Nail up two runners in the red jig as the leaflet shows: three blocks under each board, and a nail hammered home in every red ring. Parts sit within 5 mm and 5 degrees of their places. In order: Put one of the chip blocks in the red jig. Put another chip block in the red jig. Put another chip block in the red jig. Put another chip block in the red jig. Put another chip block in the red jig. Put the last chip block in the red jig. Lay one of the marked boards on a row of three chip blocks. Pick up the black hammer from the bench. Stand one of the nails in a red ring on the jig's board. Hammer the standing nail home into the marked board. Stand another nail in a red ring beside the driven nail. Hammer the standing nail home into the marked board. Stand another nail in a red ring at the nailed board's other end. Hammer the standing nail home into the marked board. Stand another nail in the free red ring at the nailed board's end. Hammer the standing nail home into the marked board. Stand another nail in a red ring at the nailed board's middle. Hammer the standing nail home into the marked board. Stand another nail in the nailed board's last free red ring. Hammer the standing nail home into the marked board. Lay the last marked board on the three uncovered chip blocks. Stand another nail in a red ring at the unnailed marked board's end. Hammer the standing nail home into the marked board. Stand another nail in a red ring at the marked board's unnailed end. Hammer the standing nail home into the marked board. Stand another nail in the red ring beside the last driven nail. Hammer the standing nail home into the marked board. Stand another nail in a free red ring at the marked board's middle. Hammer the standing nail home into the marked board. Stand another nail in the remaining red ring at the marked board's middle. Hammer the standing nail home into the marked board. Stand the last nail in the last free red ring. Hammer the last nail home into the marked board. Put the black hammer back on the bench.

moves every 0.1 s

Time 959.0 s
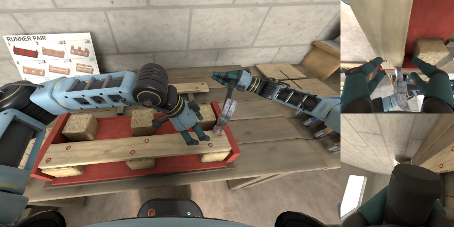C551 R554575375410493542497599510000t519522628i519531641m481510640r481489640e611555280 L522583304557582506489500599059t518537631i519462631m481462631r481537631e415552297 E500550

R503411486476498512500e515463481
R498517499507501497500i500449485 L498498497
R494596509526503486500i500459491m500492499e480542526
R496589511523503487500i500456490m500499500e481537524
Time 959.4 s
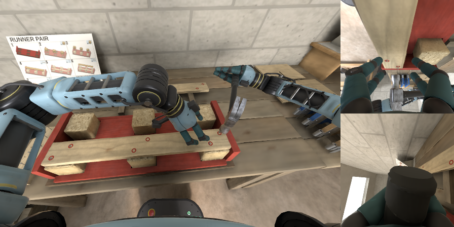C551 R554577376409492542499599515000t519523627i519532641m481510640r481489640e613552280 L522583304557582507489500599059t518537631i519462631m481462631r481537631e415552298 E500550

R500504502500501499500i500453489 Le500504500
R503406489472498513500i500450487m500502500
R503399485472498514500i500447486
R499494496500500500500i500445485m500499500
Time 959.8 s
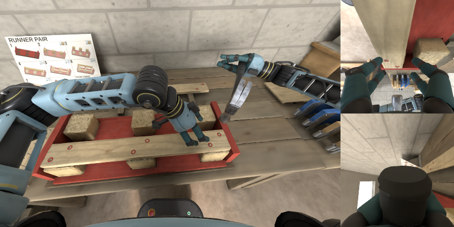C551 R555558374410492542489599496000t519523627i519532641m481517641r481489640e616547277 L522584304557582507489500599059t518537631i519462631m481462631r481537631e415554298 E500550

R495586508523503487500i500445484m500492499e481539524
R495596512525502486500i500444483m500495499e479542525
R498526504507501496500m500499500e494510507
R503424491478499510500i500443482m500498499e515466482 Le499499500
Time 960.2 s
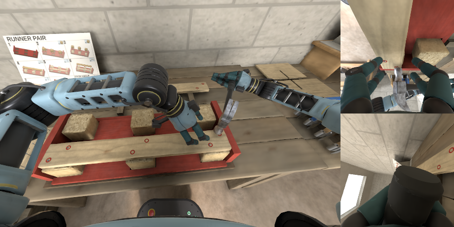C551 R554579376409493542499599514000t519522627i519532641m481512640r481489640e610556281 L522584304557582506489500599059t518537631i519462631m481462631r481537631e415553297 E500550

R504389484469498515500e519452475
R501471493493500503500i500443482e505490495
R495572506520502489500m500495500e483534521
R494601512526503486500m500495499e478544528
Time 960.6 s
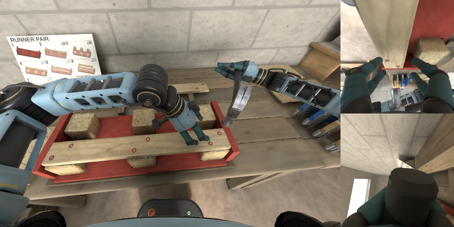C551 R554574376409493542498599512000t519522628i519531641m481513640r481489640e614550280 L522584305557582507489500599059t518537631i519462631m481462631r481537631e416553299 E500550

R498549506512501494500m500498500
R502445493483499508500
R504385484467497516500e520450473
R501448491487499506500e509479488
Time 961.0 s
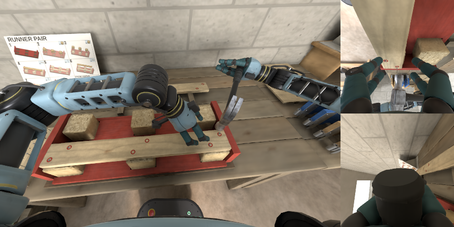C551 R555559374409492542490599497000t519522628i519531641m481518641r481489640e614548278 L522584304557582507489500599059t518537631i519462631m481462631r481537631e415553298 E500550

R496556504516502492500m500494499e485525518
R495603512527503485500m500494499e477546528
R497564509517502491500
R501461496489500505500m500499500
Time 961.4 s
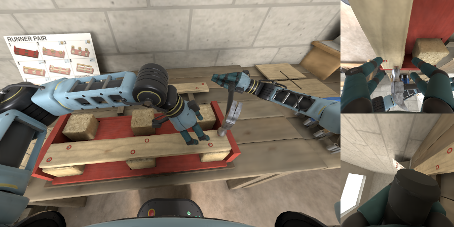C551 R554582376409493541500599516000t519522628i519531641m481510640r481488640e609556282 L522584304557582506489500599059t518537631i519462631m481462631r481537631e415553297 E500550

R504383485466498516500e521448473
R501428489482499509500e513470484
R496537503512502494500i500453488m500495499e489519513 Le502501500
R494600511527503485500i500454489m500495499e478545526
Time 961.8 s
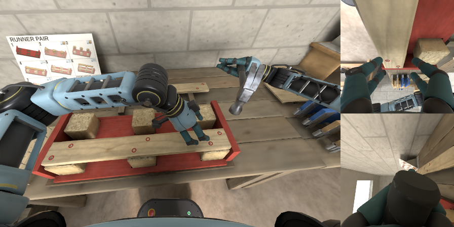C551 R555564376410493542493600502000t519522628i519531641m481513640r481489640e614548280 L522583304557582507489499599059t518537631i519462631m481462631r481537631e416553299 E500550

R496577510i500452488m500497499e482535520
R501482498495500503500i500449486e505490495
R504391486468498515500i500446485e520450475
R503411486476498512500i500444484
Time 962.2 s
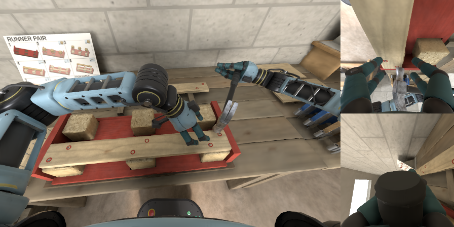C551 R555570376409493542494600504000t519522627i519532641m481513640r481489640e613550279 L522583304557582506489500599059t518537631i519462631m481462631r481537631e415553297 E500550

R498517499507501496500i500444483m500500501
R494594509526503486500i500444482
R495587511524503488500i500443482m500497500
R499503501500501500500e500500501
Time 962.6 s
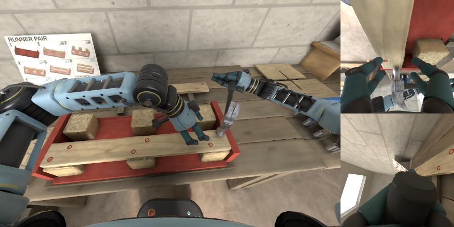C551 R554583377410493542500598518000t519522628i519531641m481512640r481488640e610557282 L522584304557582506489500599059t518537631i519462631m481462631r481537631e415553297 E500550

R503406488472498513500m500498499e517454480
R504398485472498514500
R499493496500500500500m500499500
R495585508523502487500e479539525
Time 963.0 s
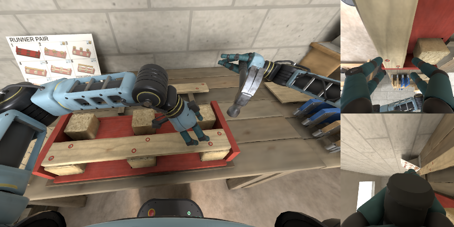C551 R555565376410493542493600503000t519522628i519531641m481513640r481489640e615547279 L522583304557582507489499599059t518537631i519462631m481462631r481537631e416553299 E500550

R495595512525502486500m500496499
R499543504508502494500m500499500
R504481490483501503500m500498499
R507455482472500506500
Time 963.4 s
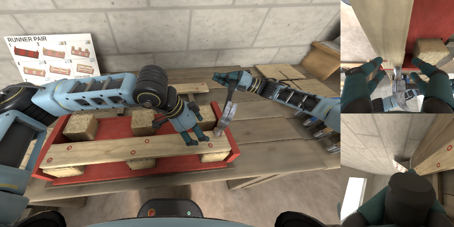C551 R555579376410496543498600506000t519522628i519531641m481511640r481489640e611555281 L522584304557582506489500599059t518537631i519462631m481462631r481537631e415553297 E500550

R506462486477499505500
R503484494m500498500
Rm500492499
hold
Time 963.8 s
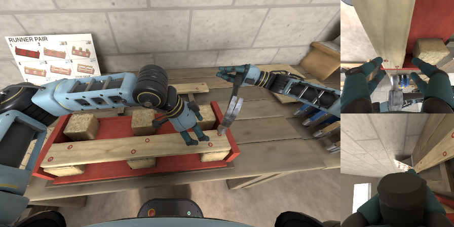C551 R557573374409499542496600494000t519522628i519531641m481517641r481489640e615550277 L522584304557582506489500599059t518537631i519462631m481462631r481537631e415553298 E500550

R498498499496500501500
Rm500490498
Rm500489498
R499480498493500503500m500489498
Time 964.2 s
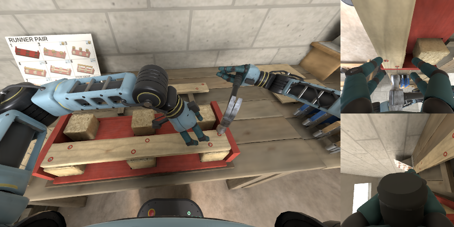C551 R557572374409499542496600494000t519522628i519531641m481515640r481489640e615550277 L522584304557582507489500599059t518537631i519462631m481462631r481537631e415553298 E500550

R501436497489500511500m500489498e504478492
R501434498494501511500m500488498
R497513505515502499500
R493594510531504486500m500489498
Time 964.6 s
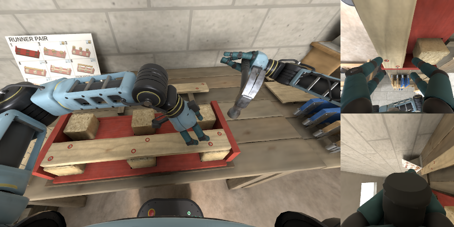C551 R557563375410491543491600502000t519522628i519531641m481507639r481489640e616546277 L522583304557582507489500599059t518537631i519462631m481462631r481537631e416553299 E500550

R494601511528504485500e478545528
R498537504508502495500m500497499
R502433492479499510500
R505387485467497516500m500503501
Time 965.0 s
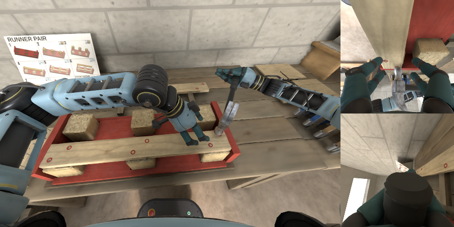C551 R557569376411491544493600506000t519521628i519531641m481509639r481489640e612553280 L522584304557582506489500599059t518537631i519462631m481462631r481537631e415553297 E500550

R501460493490499505500m500506501e506483493
R496565505517502490500e483527521
R494602511526503485500m500498499
R497555507514502492500m500501500
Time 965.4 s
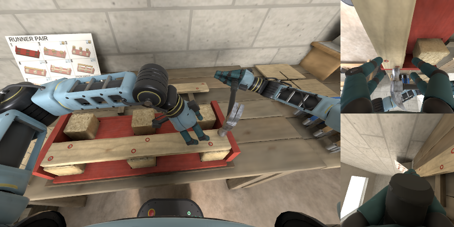C551 R556581377410491543498599517000t519522628i519531641m481510640r481489640e611554282 L522584304557582506489500599059t518537631i519462631m481462631r481537631e415553298 E500550

R501452495486499506500m500500499
R504383485467498516500e522450472
R501438491484500508500m500499500e512475486
R496548503514502492500e487522516
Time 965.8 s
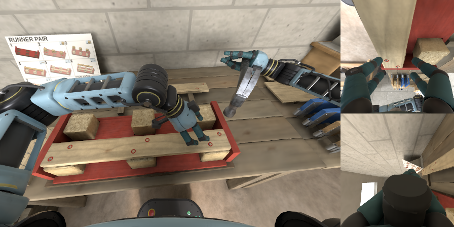C551 R557557375411490544488599497000t519522628i519531641m481515640r481489640e616546276 L522583304557582507489500599059t518537631i519462631m481462631r481537631e415553298 E500550

R495603510526503484500m500494500
R497573508519502490500m500498500
R501473497491500505500
R503387486467497516500e521451472
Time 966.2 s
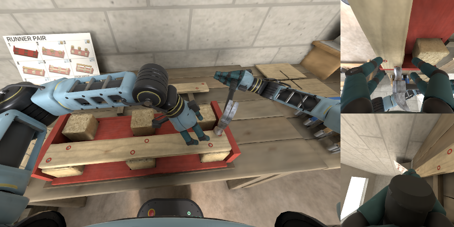C551 R557575376410492544495599509000t519522628i519531641m481511640r481489640e611555281 L522584304557582506489500599059t518537631i519462631m481462631r481537631e415553297 E500550

R502419488479498511500m500501500e514463482
R497527500510501495500
R494598509526503485500m500493499
R496583510522503488500
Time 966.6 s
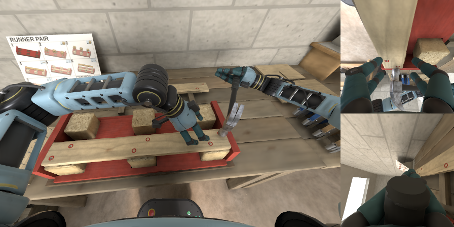C551 R557579378410491543498599516000t519522628i519531641m481512640r481489640e612553282 L522584304557582507489500599059t518537631i519462631m481462631r481537631e415553298 E500550

R500492500497501501500m500496499
R503397488470498514500m500499500e520453474
R503404486474498513500m500501500e518457477
R498505498504501498500m500498499e496503505 Le500500499
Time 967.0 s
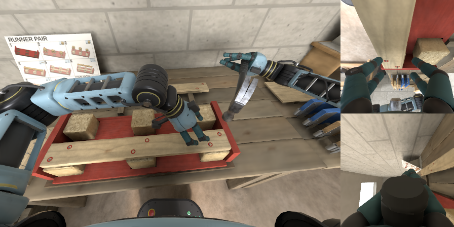C551 R558558375410491544488599496000t519522628i519531641m481515641r481489640e615547277 L522583304557582507489500599059t518537631i519462631m481462631r481537631e415553299 E500550

R495590508524503486500m500492498e479540526
R496591511524502487500m500496499e478541525
R499514502503501498500m500499500
R502415490475499512500
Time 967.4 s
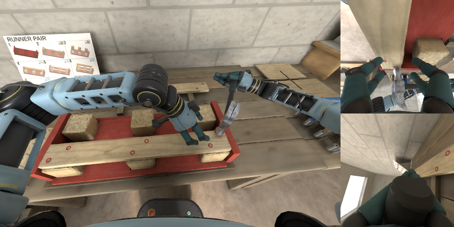C551 R556582377410492543498599516000t519522628i519531641m481510639r481489640e610556282 L522584304557582506489500599059t518537631i519462631m481462631r481537631e415552297 E500550

R503393486471498515500e520455474
R500481495497500502500e502494499
R495579507521502488500m500492499e480535523
R495598511525503485500m500496499e478543527
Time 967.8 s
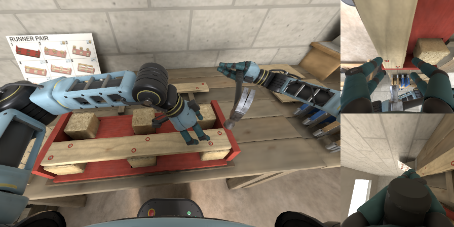C551 R557575378410492543497599513000t519522628i519531641m481511640r481489640e613551281 L522583305557582507489500599059t518537631i519462631m481462631r481537631e416552299 E500550

R498536505509501495500m500499500e491515510
R502433493480499510500e514469484 Le499500500
R504386485468498516500e521450474
R500459493490500504500e508484491
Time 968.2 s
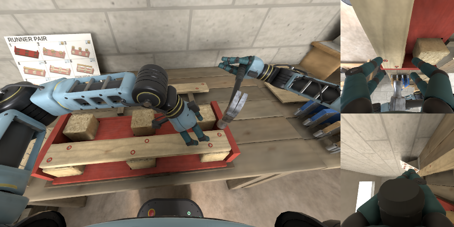C551 R558564376410491543490600501000t519521628i519530641m481519641r481489640e614548278 L522584304557582506489500599059t518537631i519462631m481462631r481537631e415553297 E500550

R495565505518502490500e483531518
R495602511526503485500m500493499e477546527
R498556507514502492500m500499500e487525515
R501451495486500507500e511477488 Le499500500
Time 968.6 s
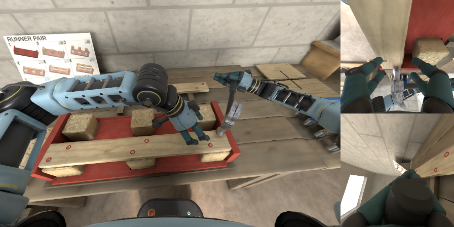C551 R557582378410492543499599516000t519522628i519531641m481510640r481489640e609557282 L522584304557582506489500599059t518537631i519462631m481462631r481537631e415553297 E500550

R503382485467498516500m500502500e522447473
R501438490484499508500e511473487
R497548503514502492500m500493499e486524517
R495603511526503485500m500494499
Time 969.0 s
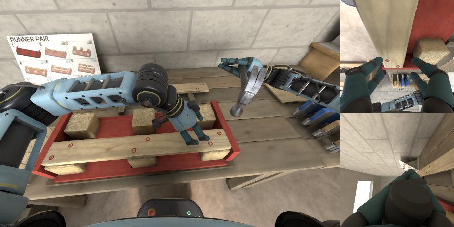C551 R558571378410492543495599509000t519522628i519531641m481513640r481489640e614549281 L522583305557582507489499599059t518537631i519462631m481462631r481537631e416553299 E500550

R497572509
R500472497491500504500m500501500
R503386486467498516500m500498500e522448473
R502419488479499511500e515464483
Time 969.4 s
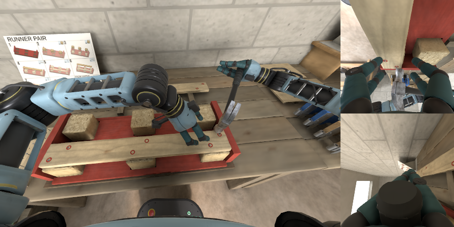C551 R558561376410491544490599499000t519521628i519530641m481521641r481489640e613550279 L522583304557582507489500599059t518537631i519462631m481462631r481537631e415553297 E500550

R498528500510501495500m500494499
R495599509526502485500m500491498
R496585510522502488500m500498499
R500521500499501497500m500499500
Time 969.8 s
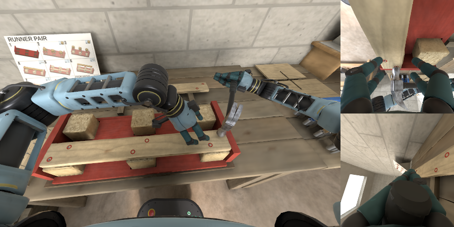C551 R557583378410492543499598518000t519522628i519531641m481510639r481488640e609557283 L522584304557582506489500599059t518537631i519462631m481462631r481537631e415553297 E500550

R504469487476501503500
R506455483471500505500e518465481 Le499500500
R505469488479500504500m500501500
Rm500497499
